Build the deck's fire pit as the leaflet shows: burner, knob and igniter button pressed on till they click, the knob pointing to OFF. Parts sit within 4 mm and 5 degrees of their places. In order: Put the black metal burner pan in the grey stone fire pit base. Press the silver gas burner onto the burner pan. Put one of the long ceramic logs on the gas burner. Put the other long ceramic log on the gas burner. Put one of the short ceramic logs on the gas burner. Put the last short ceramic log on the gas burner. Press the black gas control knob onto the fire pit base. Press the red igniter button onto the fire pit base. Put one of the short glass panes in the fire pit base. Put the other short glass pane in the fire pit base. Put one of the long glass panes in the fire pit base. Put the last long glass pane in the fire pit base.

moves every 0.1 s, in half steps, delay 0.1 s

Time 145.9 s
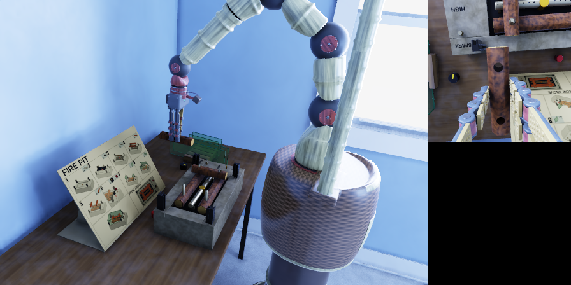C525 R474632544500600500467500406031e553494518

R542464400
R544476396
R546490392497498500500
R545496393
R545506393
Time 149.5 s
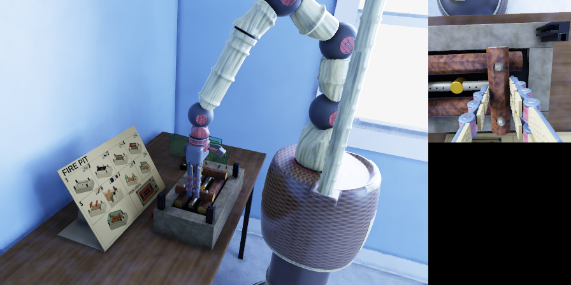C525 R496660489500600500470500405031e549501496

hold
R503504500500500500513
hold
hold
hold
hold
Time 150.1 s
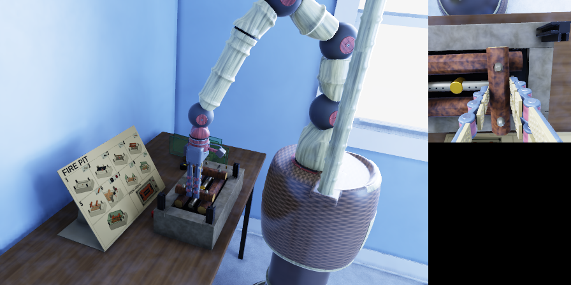C525 R497661489500600500470500405035e549501496

R501500502
hold
hold
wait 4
R504500499
hold
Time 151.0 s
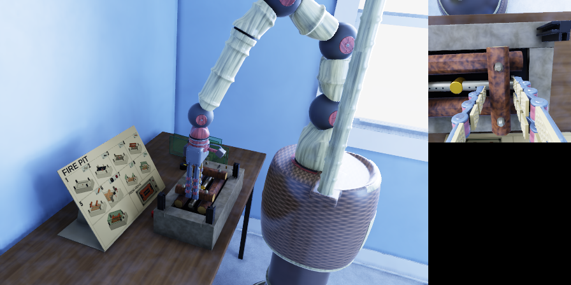C525 R496661489500600500470500405044e549501496

hold
hold
R504478502
R504456505
R498436521
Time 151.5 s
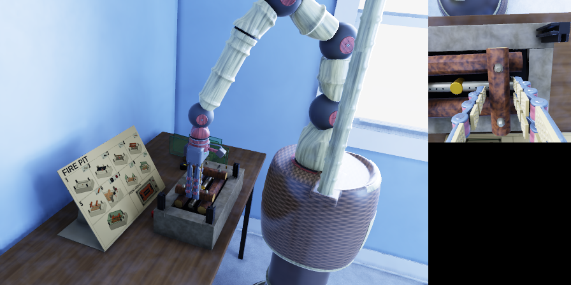C525 R496658489500600500470500405044e552498496

R497436542
R487454572500502500500
R485480596500506500503
R482498609502508499500
R482504612502508499505
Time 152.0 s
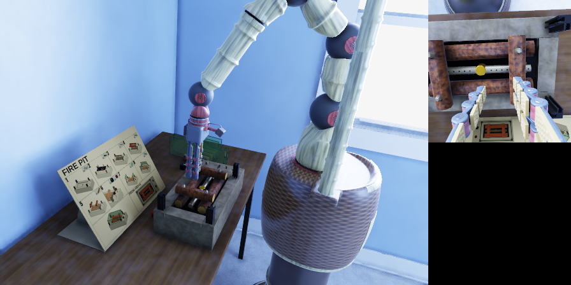C525 R494646505499600499468499405044e557494505

R483504610502508499500
R483502610503508500507
R483502610503508500500
R483504610503508500500
R482504612503508500500
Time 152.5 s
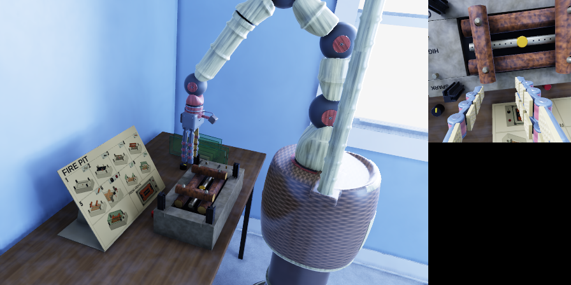C525 R488647533500600499461499408051e552497518

R482504612503508500505
R483506610503508500500
R483510610501508502504
R482516609501508502500
R484526608503510500500
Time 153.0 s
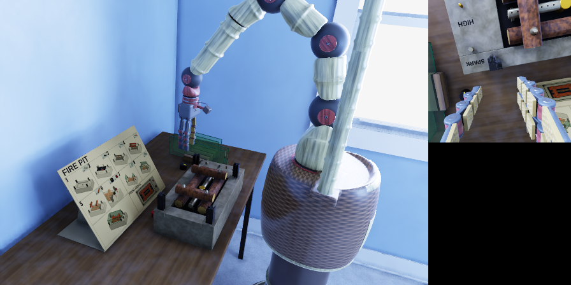C525 R483648563500600499454499411058e547503531

R484540602503510500500
R484554595503508500500
R486570584503508500500
R489584571503508500500
R493594550
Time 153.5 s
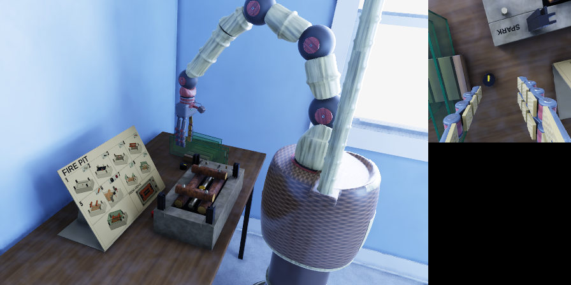C525 R478661584501600499448499415058e538517547

R497596532501504502500
R498580514
R501558504
R500530500
hold
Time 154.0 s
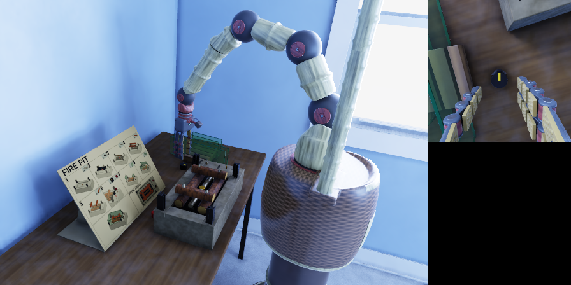C525 R477680591500600499446499416058e532529553

hold
hold
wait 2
R502502499
hold
hold
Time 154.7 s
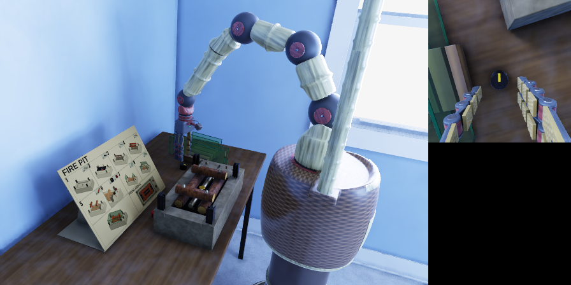C525 R477680590500600499446500416058e532529553

R505516496501502502500
R508532494501504502489
R511544494500504500500
R504542499
R503536500
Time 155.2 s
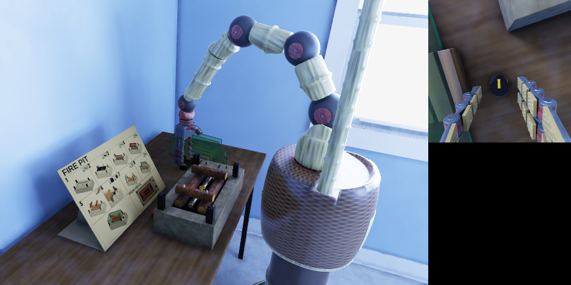C525 R478688590500600500444500417056e530534554

R502526499
R502512499
hold
hold
R503500500500500500460
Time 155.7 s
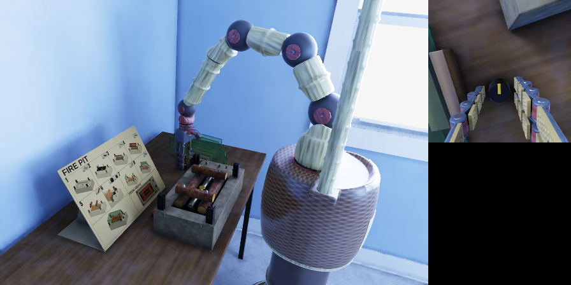C525 R478691590500600500444500417047e529536555

R501502502500500500460
R500502500500500500460
hold
R502500499
hold
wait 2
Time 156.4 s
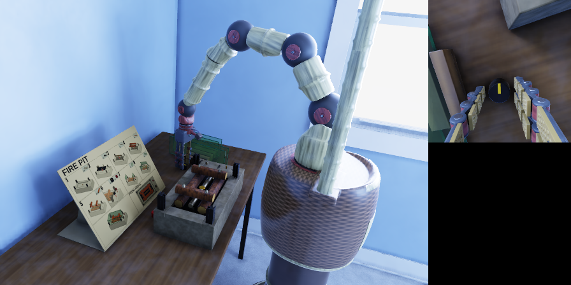C525 R478691590500600500444500417047e529536555

hold
R502500499500500500460
R502500499500500500463
hold
hold
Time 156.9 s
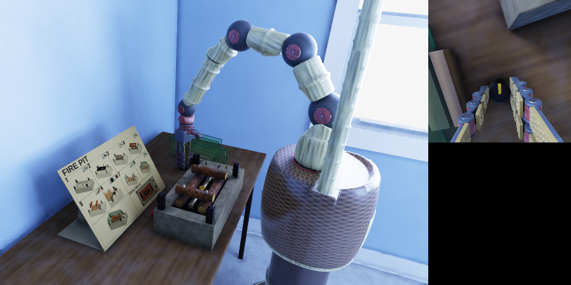C525 R478691590500600500444500417033e529536555

hold
hold
hold
R503480500
R504456499
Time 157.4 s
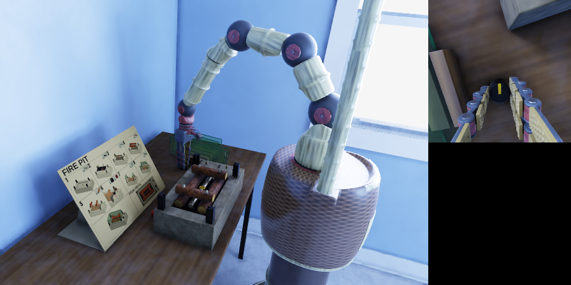C525 R478691590500600500444500417032e529535555

R510426493501496502500
R521412484500492500500
R532404476500490500500
R545410466500488497500
R559424455500488497500
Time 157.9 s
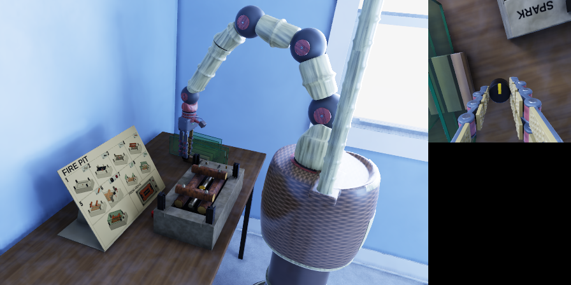C525 R483670586499600501449500414032e540517547

R569438448499488498500
R578454441498488497500
R583464437498486497500
R586474435499486498500
R588480434499488498500
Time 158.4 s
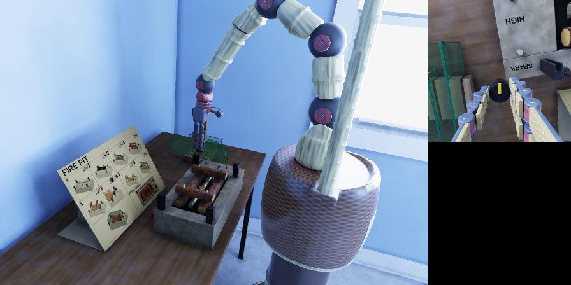C525 R503656571499600501460500408032e555501536

R589484435499488498500
R587486436499488498500
R581500438499488498500
R572516446499492498500
R546534465499496498500
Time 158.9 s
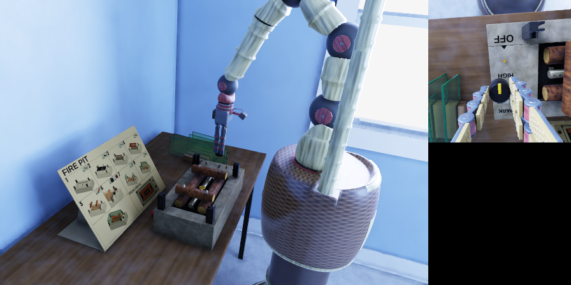C525 R523653557499600501469501405032e568494526

R522540486499498498500
R504528499
hold
hold
hold
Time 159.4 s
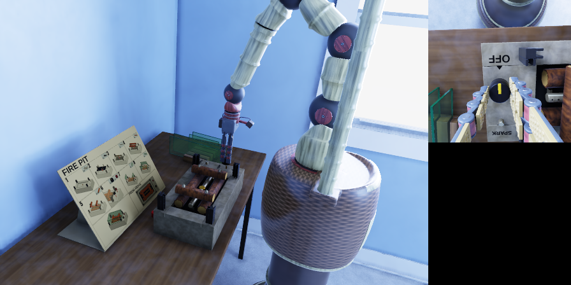C525 R526659554500600500470500405032e566496528

hold
R502502499
hold
R506504498499500498500
R509506498
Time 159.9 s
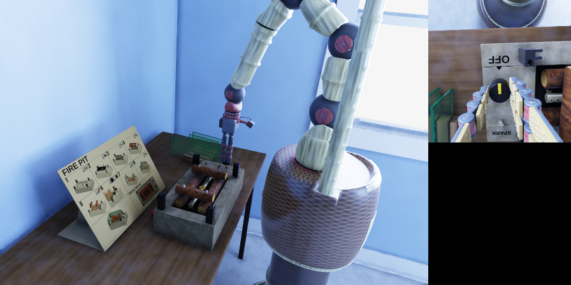C525 R527659554500600500470500405032e566496528

R506512501
R503516500498500501500
R503516500
R503516500
R503516500
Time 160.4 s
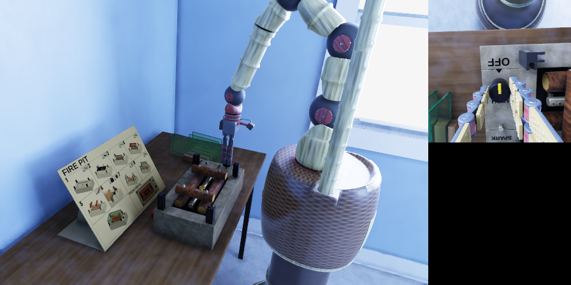C525 R527662554501600499470499405032e564498530

R502512499
R503508500
hold
hold
hold
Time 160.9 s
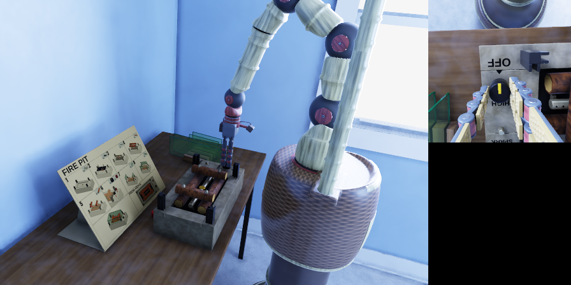C525 R527664554500600499470499405032e563499530

hold
hold
hold
R504500499
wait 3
R503506500
R503514500
R503520500
R503524500
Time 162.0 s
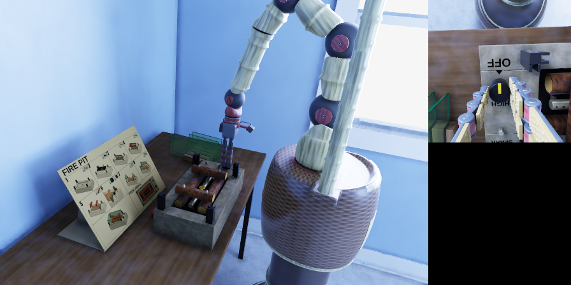C525 R527665554500600499470499405032e561500531

R503528500
R506536501
hold
R504538499
hold
